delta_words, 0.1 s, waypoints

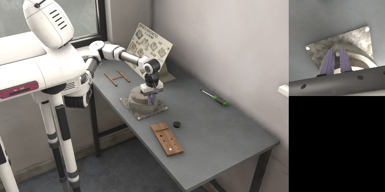R 35 994 1357, 0 100 0, -91 0 -42, 13. Base. Camera 1065, 0 57 82, 100 0 0

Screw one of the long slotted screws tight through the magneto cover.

R right 3 away 1 ccw 31 B500500500
